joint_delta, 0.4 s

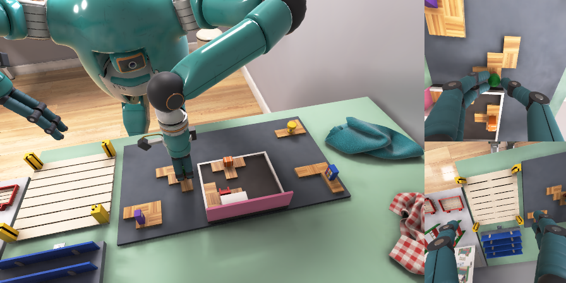R joints 131 60 -78 93 111 -98 -26, 510 -117 224, 0 0 -100, 0 100 0, 126, tips 0 -75 146, 12 74 147, -12 74 147. L joints 120 69 -93 107 -79 76 -110, 499 181 52, -2 0 -100, -99 -15 2, 18, tips 0 18 145, 12 -17 146, -12 -17 147. Torso joints 381. Base. Camera 867 251 542, -68 1 -74, 7 100 -4

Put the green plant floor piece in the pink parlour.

L494498498500494494501482t500492497i500507498m500507498
